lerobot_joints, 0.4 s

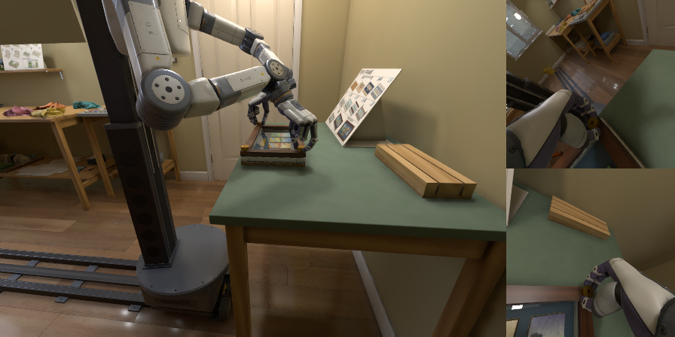R joints 12 32 -37 110 -3 -92 79, 481 -242 863, 0 1 -100, 76 -65 -1, 17, tips 16 29 124, 24 61 125, 5 61 125, -10 43 56, -22 42 50. L joints 71 23 -109 90 96 -92 -140, 384 132 862, 0 0 -100, 88 -48 0, 18, tips 15 -29 124, 23 -62 126, 6 -62 125, -10 -42 56, -22 -42 51. Torso joints 809. Base. Camera 302 -887 1078, 4 92 -40, 100 -6 -3
{"right_j1.pos": 12.0, "right_j2.pos": 31.8, "right_j3.pos": -36.8, "right_j4.pos": 110.4, "right_j5.pos": -3.3, "right_j6.pos": -92.3, "right_j7.pos": 79.1, "right_grip.pos": 18, "right_thumb_x.pos": 16.4, "right_thumb_y.pos": 29.1, "right_thumb_z.pos": 124.1, "right_index_x.pos": 24.0, "right_index_y.pos": 61.5, "right_index_z.pos": 125.1, "right_middle_x.pos": 5.4, "right_middle_y.pos": 60.8, "right_middle_z.pos": 124.9, "right_ring_x.pos": -9.8, "right_ring_y.pos": 43.1, "right_ring_z.pos": 55.6, "right_little_x.pos": -21.8, "right_little_y.pos": 41.6, "right_little_z.pos": 50.5, "left_j1.pos": 70.9, "left_j2.pos": 22.9, "left_j3.pos": -108.5, "left_j4.pos": 89.7, "left_j5.pos": 96.0, "left_j6.pos": -92.5, "left_j7.pos": -140.2, "left_grip.pos": 18, "left_thumb_x.pos": 15.1, "left_thumb_y.pos": -29.4, "left_thumb_z.pos": 123.7, "left_index_x.pos": 23.4, "left_index_y.pos": -62.0, "left_index_z.pos": 125.7, "left_middle_x.pos": 6.0, "left_middle_y.pos": -62.0, "left_middle_z.pos": 125.2, "left_ring_x.pos": -10.0, "left_ring_y.pos": -42.4, "left_ring_z.pos": 55.9, "left_little_x.pos": -22.1, "left_little_y.pos": -42.2, "left_little_z.pos": 50.6, "t1.pos": 809.4, "forward.pos": 0.0, "left.pos": 0.0, "turn_left.pos": 0.0}

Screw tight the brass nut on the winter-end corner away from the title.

{"right_j1.pos": 14.7, "right_j2.pos": 22.4, "right_j3.pos": -34.5, "right_j4.pos": 104.7, "right_j5.pos": -10.5, "right_j6.pos": -107.6, "right_j7.pos": 91.7, "right_grip.pos": 2, "right_thumb_x.pos": 16.4, "right_thumb_y.pos": 46.1, "right_thumb_z.pos": 119.2, "right_index_x.pos": 21.7, "right_index_y.pos": 51.9, "right_index_z.pos": 122.3, "right_middle_x.pos": 6.4, "right_middle_y.pos": 51.8, "right_middle_z.pos": 122.0, "right_ring_x.pos": -9.9, "right_ring_y.pos": 43.3, "right_ring_z.pos": 55.2, "right_little_x.pos": -21.0, "right_little_y.pos": 40.8, "right_little_z.pos": 51.0, "left_j1.pos": 75.9, "left_j2.pos": 16.4, "left_j3.pos": -118.4, "left_j4.pos": 98.4, "left_j5.pos": 80.9, "left_j6.pos": -96.8, "left_j7.pos": -163.5, "left_grip.pos": 3, "left_thumb_x.pos": 16.1, "left_thumb_y.pos": -48.1, "left_thumb_z.pos": 117.9, "left_index_x.pos": 21.8, "left_index_y.pos": -51.6, "left_index_z.pos": 122.3, "left_middle_x.pos": 5.6, "left_middle_y.pos": -53.3, "left_middle_z.pos": 122.0, "left_ring_x.pos": -10.5, "left_ring_y.pos": -41.8, "left_ring_z.pos": 56.6, "left_little_x.pos": -21.4, "left_little_y.pos": -41.3, "left_little_z.pos": 51.0, "t1.pos": 807.4, "forward.pos": 0.1, "left.pos": 0.0, "turn_left.pos": 0.0}
